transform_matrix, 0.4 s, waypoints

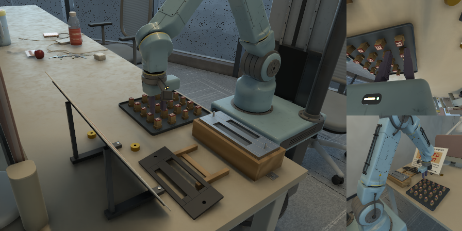R 528 1 821, -2 0 -100, 100 -1 -2, 27. Camera 931 608 1211, -54 -69 -49, -80 59 5
matrix: 0.005 1.000 -0.015 0.528 1.000 -0.005 -0.001 0.001 -0.001 -0.015 -1.000 0.821; gripper: 0.027

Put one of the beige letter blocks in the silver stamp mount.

matrix: 0.013 1.000 -0.013 0.525 1.000 -0.013 0.001 0.006 0.000 -0.013 -1.000 0.781
